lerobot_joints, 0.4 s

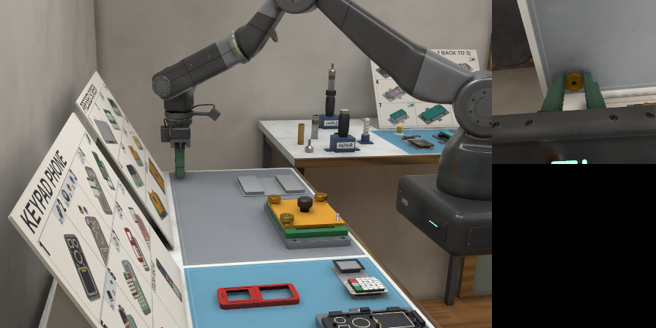R joints 26 67 50 0 62 -26, 638 -355 15, 0 0 -100, 1 100 0, 25. Torso joints 460. Base. Camera 717 1020 424, -17 -95 -27, -99 17 2
{"j1.pos": 26.0, "j2.pos": 67.3, "j3.pos": 50.4, "j4.pos": 0.1, "j5.pos": 62.3, "j6.pos": -25.6, "grip.pos": 23, "t1.pos": 459.9, "forward.pos": 0.0, "left.pos": 0.0, "turn_left.pos": 0.0}

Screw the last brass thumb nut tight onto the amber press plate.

{"j1.pos": 26.0, "j2.pos": 66.1, "j3.pos": 50.3, "j4.pos": 0.1, "j5.pos": 63.7, "j6.pos": -26.1, "grip.pos": 15, "t1.pos": 460.0, "forward.pos": 0.0, "left.pos": 0.0, "turn_left.pos": 0.0}
